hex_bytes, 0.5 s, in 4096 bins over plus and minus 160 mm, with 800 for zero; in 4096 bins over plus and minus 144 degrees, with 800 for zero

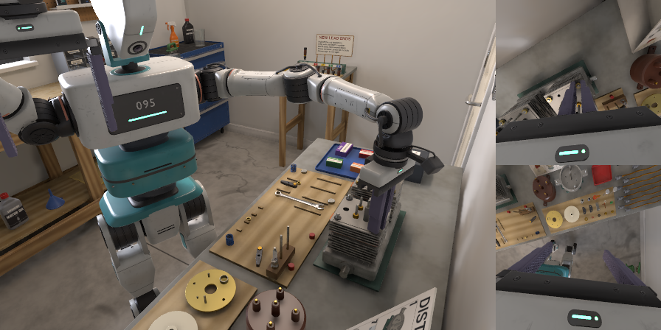R -289 192 448, 0 100 0, -84 0 -55, 128. L 266 489 556, 0 100 0, -79 0 -62, 12. Base. Camera 652, -2 50 87, 100 5 0

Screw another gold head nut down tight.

8008008008008008000007FD8007FC8018007C0CA3800800800
